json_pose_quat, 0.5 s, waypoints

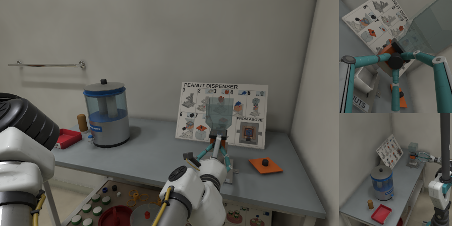R 534 -452 132, 97 24 1, 22 -90 37, 22, tips 0 -18 198, 16 9 198, -14 9 198. Base. Camera -64 -648 480, 79 51 -35, 54 -84 -3
{"arm": {"position": [0.534, -0.452, 0.132], "rotation": [0.048, 0.672, 0.214, 0.708], "gripper": 0.022, "thumb": [0.000, -0.018, 0.198], "index": [0.016, 0.009, 0.198], "middle": [-0.014, 0.009, 0.198]}, "base": [0.000, 0.000, 0.000]}

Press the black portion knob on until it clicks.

{"arm": {"position": [0.530, -0.454, 0.131], "rotation": [0.162, 0.625, 0.322, 0.692], "gripper": 0.007, "thumb": [0.000, -0.005, 0.194], "index": [-0.004, -0.002, 0.191], "middle": [0.003, -0.002, 0.191]}}
